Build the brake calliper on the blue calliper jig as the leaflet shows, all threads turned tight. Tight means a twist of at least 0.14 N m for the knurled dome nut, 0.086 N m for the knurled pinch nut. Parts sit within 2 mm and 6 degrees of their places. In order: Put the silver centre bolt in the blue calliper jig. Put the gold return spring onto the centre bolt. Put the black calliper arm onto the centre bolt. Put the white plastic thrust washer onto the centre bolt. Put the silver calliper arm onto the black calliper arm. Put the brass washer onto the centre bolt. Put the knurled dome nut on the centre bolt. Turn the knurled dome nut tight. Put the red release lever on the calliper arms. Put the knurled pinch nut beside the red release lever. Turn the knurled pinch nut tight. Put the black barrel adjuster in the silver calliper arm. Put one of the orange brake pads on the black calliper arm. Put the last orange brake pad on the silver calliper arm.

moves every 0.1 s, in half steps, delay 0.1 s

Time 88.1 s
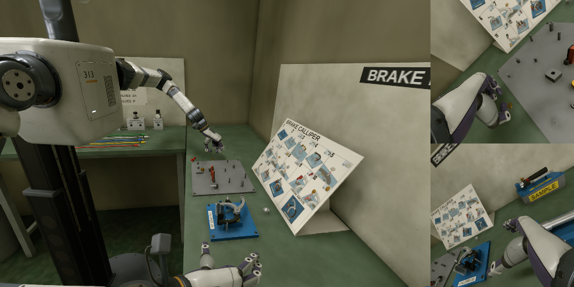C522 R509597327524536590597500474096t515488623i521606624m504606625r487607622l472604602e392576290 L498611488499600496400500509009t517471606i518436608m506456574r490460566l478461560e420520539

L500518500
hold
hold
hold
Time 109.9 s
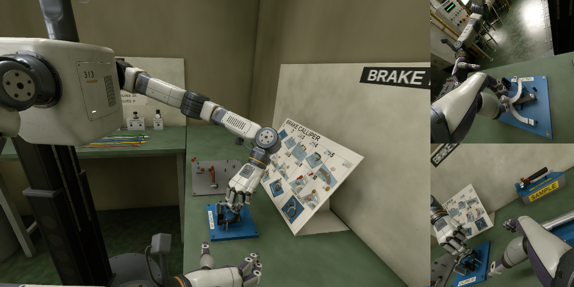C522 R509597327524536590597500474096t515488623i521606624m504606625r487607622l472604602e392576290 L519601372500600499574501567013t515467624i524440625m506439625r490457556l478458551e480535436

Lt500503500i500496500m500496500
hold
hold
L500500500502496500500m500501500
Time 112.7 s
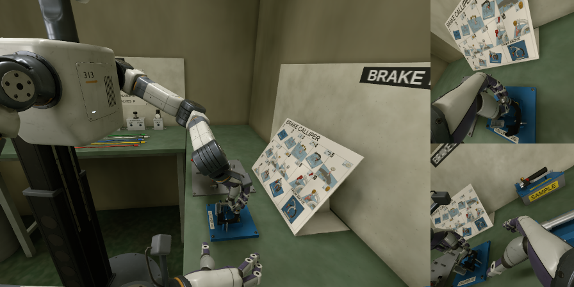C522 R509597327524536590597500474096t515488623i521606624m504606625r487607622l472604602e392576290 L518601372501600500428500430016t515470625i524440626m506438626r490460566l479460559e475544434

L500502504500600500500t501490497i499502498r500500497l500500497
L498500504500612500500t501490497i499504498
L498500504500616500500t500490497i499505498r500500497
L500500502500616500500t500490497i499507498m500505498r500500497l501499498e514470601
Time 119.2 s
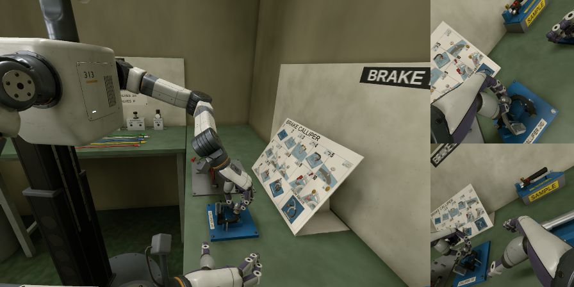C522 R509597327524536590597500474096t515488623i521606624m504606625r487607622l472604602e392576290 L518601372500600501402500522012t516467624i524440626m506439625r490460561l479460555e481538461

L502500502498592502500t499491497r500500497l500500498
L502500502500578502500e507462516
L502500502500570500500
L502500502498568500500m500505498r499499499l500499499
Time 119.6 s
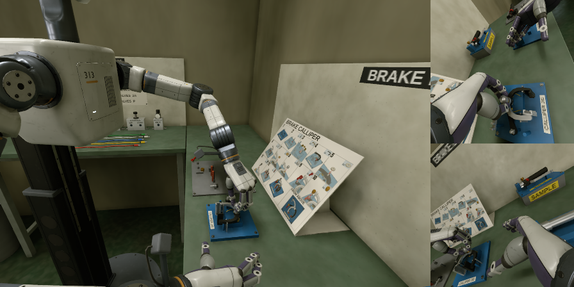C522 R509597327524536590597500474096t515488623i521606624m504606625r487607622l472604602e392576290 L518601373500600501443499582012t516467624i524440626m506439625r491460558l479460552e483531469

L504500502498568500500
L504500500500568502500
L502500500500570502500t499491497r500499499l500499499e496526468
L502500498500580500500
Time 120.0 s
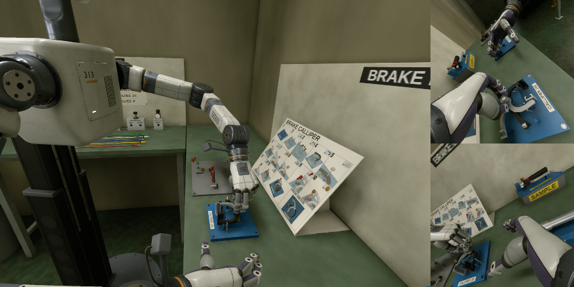C522 R509597327524536590597500474096t515488623i521606624m504606625r487607622l472604602e392576290 L519601373501600500480500598012t516467624i524440625m506439625r490459557l479459551e483532467

L502498498498590500500
L502500498500592500500t498493498m500504498r500498499
L502500498500588500500t498491497
L502500498500580498500
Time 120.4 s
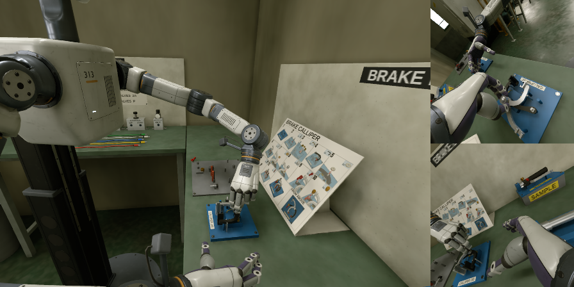C522 R509597327524536590597500474096t515488623i521606624m504606625r487607622l472604602e392576290 L519601373500600500536500593012t515467624i524440625m506439625r490458556l478458551e482537454

L500498500500556500500
hold
Lt500493499i500504499m500504499
Lt500495499m500503499
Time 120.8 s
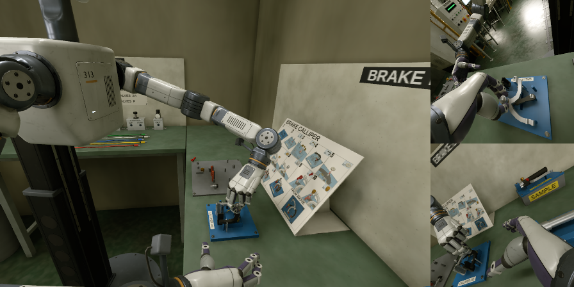C522 R509597327524536590597500474096t515488623i521606624m504606625r487607622l472604602e392576290 L519601372499600499574501567012t514467623i524440625m506439625r490457556l478458550e480535436

hold
Lt500495499i499503499m500503499
L500500498t500498500i500501500m500501500
Lt500501500i500499500m500499500
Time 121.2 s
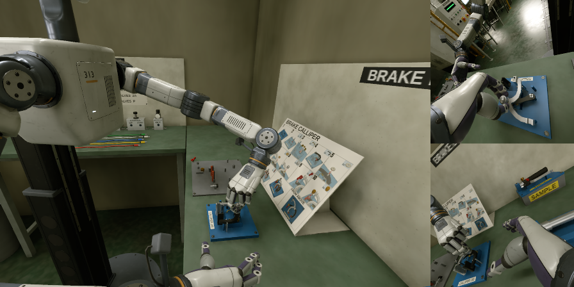C522 R509597327524536590597500474096t515488623i521606624m504606625r487607622l472604602e392576290 L519601373500600500574500567013t514468624i524440625m506439625r490457556l478458550e480535436

Lt500503500i500497500m500497500
Lt500503500i500496500m500496500
hold
hold
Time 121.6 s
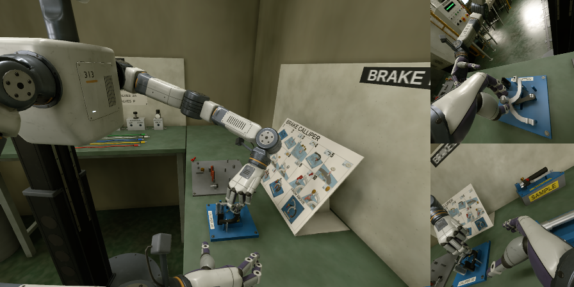C522 R509597327524536590597500474096t515488623i521606624m504606625r487607622l472604602e392576290 L519601372500600500574500567018t514470624i524438626m506436625r490457556l478458550e480535436

Li500498500r500502504l500501503
L500500500500498500500i499498500r500501503
L500500502500474498500r500502507l501502506e515500555
L500500502500444500500t501501500r500501504l500501503
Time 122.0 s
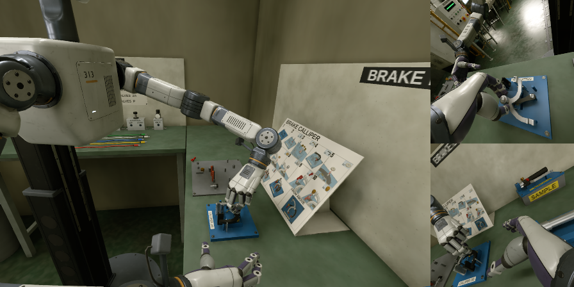C522 R509597327524536590597500474096t515488623i521606624m504606625r487607622l472604602e392576290 L519601372500600500573500569022t514471624i524434626m506434626r490458559l478459553e480535436

L500500506500424500500r500500504
L498500502498414500500r500500502l500500502
L498500500498410500500r500500502e508478597
L498498498498414500500r500500502
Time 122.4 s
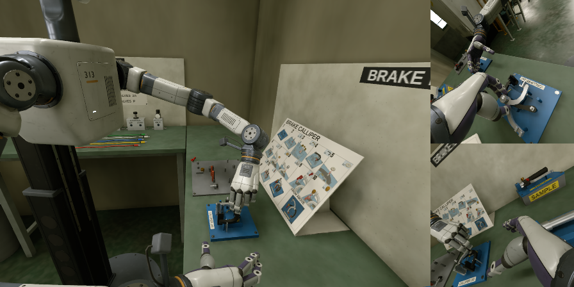C522 R509597327524536590597500474096t515488623i521606624m504606625r487607622l472604602e392576290 L519601373500600501529499596023t515472624i524434626m506434626r490459564l478460557e482536456

L498498500498424500500r500500502l500500502
L496500500498434500500r500501501e508452529
L498500502498438500500r500501501
L498500500500440500500l501500501e503476510
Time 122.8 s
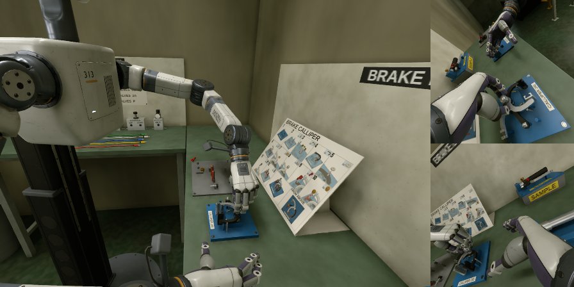C522 R509597327524536590597500474096t515488623i521606624m504606625r487607622l472604602e392576290 L519601373500600500479500598023t515472624i524434626m506434626r490459566l478461559e484528467

L498500500500438502500e495520512
L498500498500436502500e487556513
L500498498500430500500e482572503
L500502500500414498500e479580487
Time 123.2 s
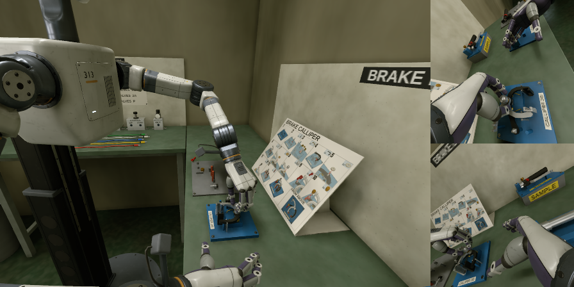C522 R509597327524536590597500474096t515488623i521606624m504606625r487607622l472604602e392576290 L518601373499600500441499580023t515472624i524434626m506434626r490460566l479461560e483528469

L500500498500394498500
L500500496500386498500e488548431
L500500496500384500500
L500502496502384500500e488526397
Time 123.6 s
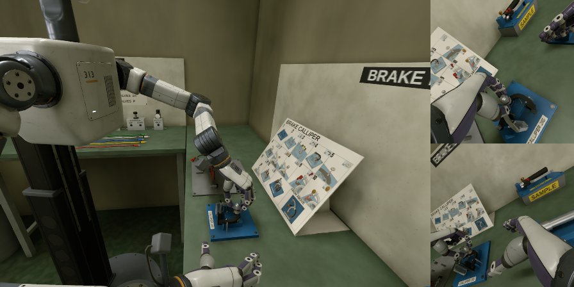C522 R509597327524536590597500474096t515488623i521606624m504606625r487607622l472604602e392576290 L518601372500600499403500522023t515472624i524434626m506434626r490460566l479461560e480542462

L500500498502382500500t500495500i500506500m500506500
L500500498504384500500e481502383
L498500498502394502500t500495500i500506500m500506500
L498500498502434500500t500501500i500505500m500501500
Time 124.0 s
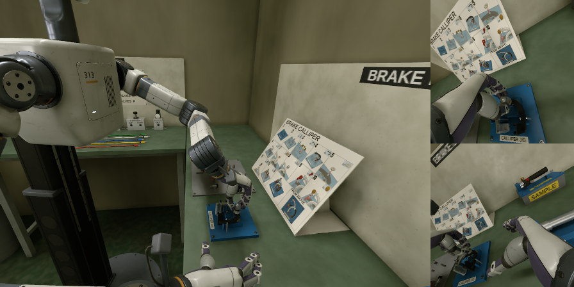C522 R509597327524536590597500474096t515488623i521606624m504606625r487607622l472604602e392576290 L519601372500600499411499454016t515469624i524438626m506438626r490460566l479461560e477546442

L496502500502482500500t500496499i500503499m500503498r500500499l500500499
L498502502502544500500t501491497i499504498m500505497r500500497l500500498
L500500502502588502500t501489497m500506497l500500497
L500500504500612500500t501492498m500504499r500500497e530480610
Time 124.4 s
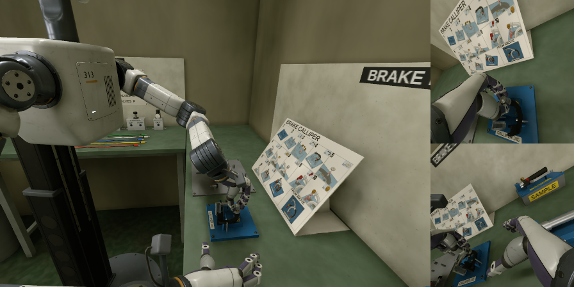C522 R509597327524536590597500474096t515488623i521606624m504606625r487607622l472604602e392576290 L518601372500600500416500446013t515468624i524440625m506440625r490460564l479461558e475546436

L500500502500616500500t500492498i499504499r500500497l501500498
L498500504500616500500t500491497i499505498m500505498r500500497l501499498
L498500502500616502500t500489497i499506498r500500497l501499498e512466595
L500500502500612502500r500500497l500500498
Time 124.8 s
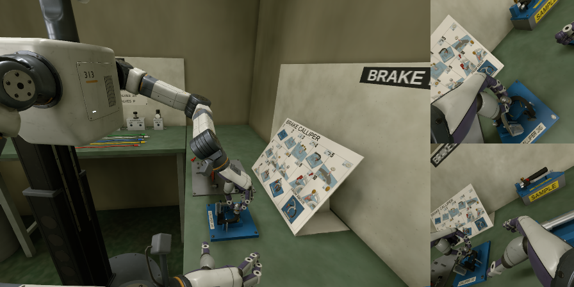C522 R509597327524536590597500474096t515488623i521606624m504606625r487607622l472604602e392576290 L518601372500600501402500521013t516467624i524440625m506440625r490460561l479460555e480542457

L500500502498608502500t500490497l500500498
L500500502498594500500r500499497l500500498e508462539
L502500502498580500500
L502500500498572500500l500499498
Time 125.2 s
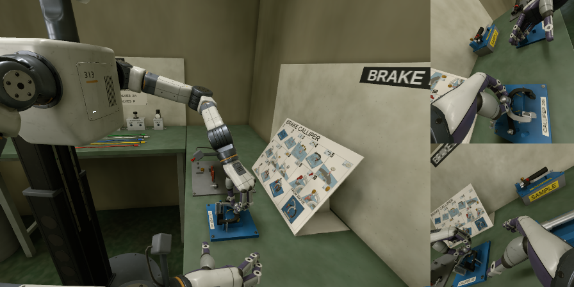C522 R509597327524536590597500474096t515488623i521606624m504606625r487607622l472604602e392576290 L518601373500600501433499575012t516467624i524440625m506439625r491460558l479460553e482534469

L502500502498570502500
L504500502500570502500r499499499
L504500500500570500500
L502500500500574500500e496524464
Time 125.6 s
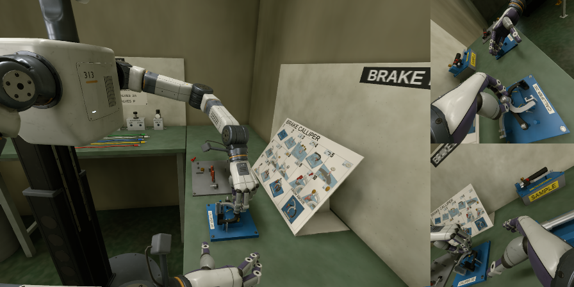C522 R509597327524536590597500474096t515488623i521606624m504606625r487607622l472604602e392576290 L519601373500600501476499597012t516467624i524440625m506439625r490459557l479459551e483532469

L500500500498582500500t499491497r500498499l500499500
L502500498498588500500
L502500498500588500500
L502500498500586500500
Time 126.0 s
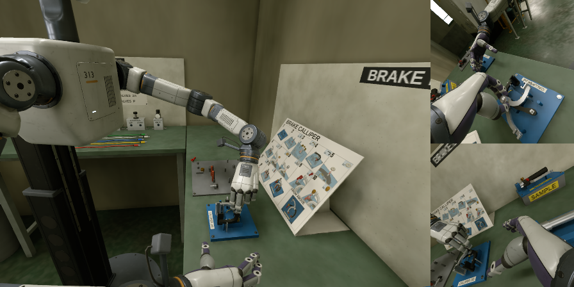C522 R509597327524536590597500474096t515488623i521606624m504606625r487607622l472604602e392576290 L519602373500600499537501593012t515467624i524440625m506439625r490457556l478458551e482537458

L502500498500578498500
L500498498500552498500
L500498500502524498500
hold
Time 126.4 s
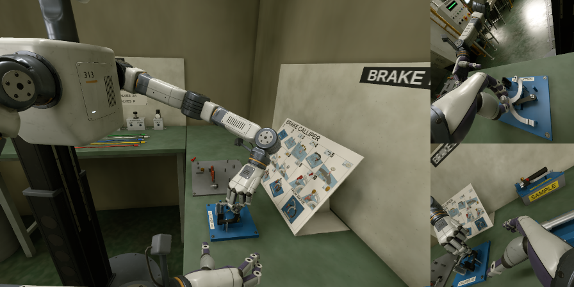C522 R509597327524536590597500474096t515488623i521606624m504606625r487607622l472604602e392576290 L519601372500600499573501568013t515467624i524440625m506439625r490457556l478458551e480536438

hold
hold
Lt500493498i499504499m500504498
Lt500497500i500501500m500501500
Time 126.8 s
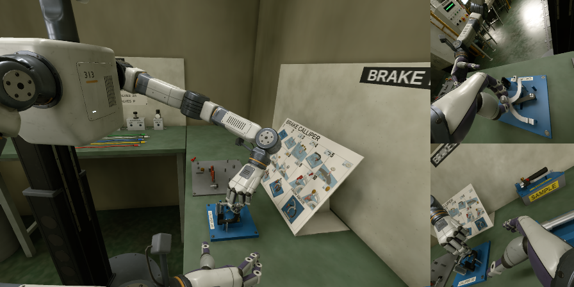C522 R509597327524536590597500474096t515488623i521606624m504606625r487607622l472604602e392576290 L519601372500600500574500567013t515467624i524440625m506439625r490457556l478458551e480535436

Lt500501500i500499500m500499500
Lt500503500i500497500m500497500
Lt500503500i500497500m500497500
hold
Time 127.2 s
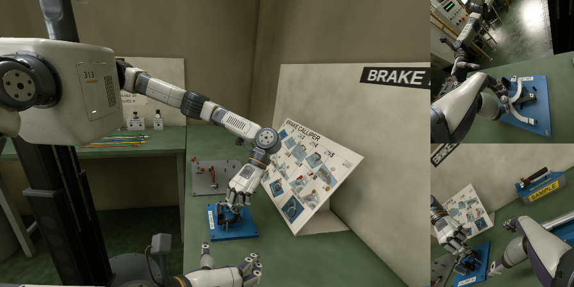C522 R509597327524536590597500474096t515488623i521606624m504606625r487607622l472604602e392576290 L519601372500600500574500567017t515470624i524438626m506437626r490457556l478458551e480535436

Lt500501500m500499500
Li500498500m500498500r500501502l500501501
L500500500500496500500r500502506l501502505
L500502502500470500500t500501500r500502504l500501503e513502557
L500502502500442500500r500503504l501502505
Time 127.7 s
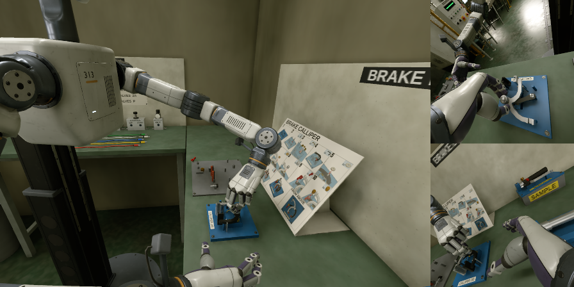C522 R509597327524536590597500474096t515488623i521606624m504606625r487607622l472604602e392576290 L519601372500600500572500569021t515471624i524435626m506434626r490458559l478459554e480535436

L500500506500422500500r500502504l500500503
L498498502498414500500
L498498500498408500500l500500502e506480599
L496500498498414500500r500500502
